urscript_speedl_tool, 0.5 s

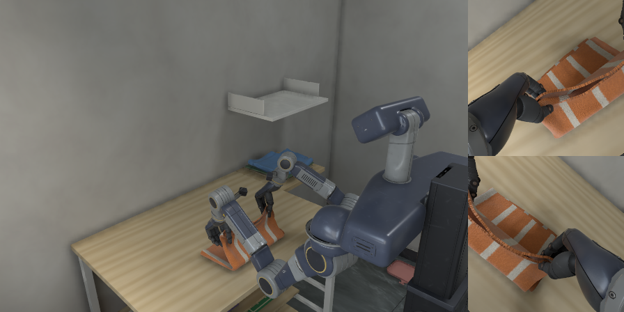R 107 842 1361, 11 94 -31, -83 26 50, 0, tips 15 37 125, 22 51 126, 2 49 125, -13 47 121, -27 49 109. L -46 846 1196, 32 94 -8, 58 -26 -77, 0, tips 16 -40 124, 22 -55 126, 4 -54 125, -13 -49 122, -28 -51 109. Base. Camera 1735, -1 39 92, 100 3 0

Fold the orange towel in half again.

speedl(in_tool([-0.018, 0.063, 0.032, 0.17, 0.02, 0.02]), a=5) # right
rq_move(255) # right
set_thumb([0.000, 0.000, 0.000]) # right
set_index([0.000, 0.000, 0.000]) # right
set_middle([0.000, 0.000, 0.000]) # right
set_ring([0.000, 0.000, 0.000]) # right
set_little([0.000, 0.000, 0.000]) # right
speedl(in_tool([-0.015, -0.060, 0.031, -0.19, 0.03, -0.05]), a=5) # left
rq_move(255) # left
set_thumb([0.001, -0.002, 0.000]) # left
set_index([0.000, 0.000, 0.000]) # left
set_middle([0.000, 0.000, 0.000]) # left
set_ring([0.000, 0.003, 0.000]) # left
set_little([0.000, 0.000, 0.000]) # left
set_base([0.000, 0.000, 0.000])
